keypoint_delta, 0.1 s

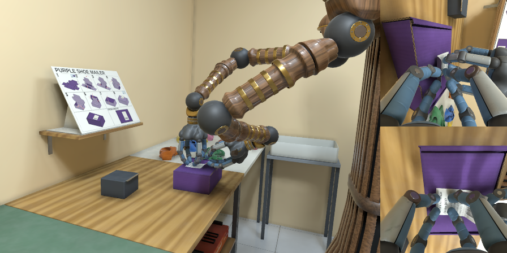R 22 368 1282, 0 100 1, 43 1 -90, 30, tips 0 -24 179, 26 1 179, 0 26 179, -25 0 179. L 105 347 1254, -84 47 29, -54 -63 -56, 23, tips 0 21 179, 22 1 179, 0 -22 178, -21 0 179. Base. Camera 471, 1 16 99, 100 -3 0

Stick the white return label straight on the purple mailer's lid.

R501506501497500506503500494t500496502i500498500m501504502r496501502 L519500494499501499499501499t500500500i501500500m500500500r500500500 B500500500
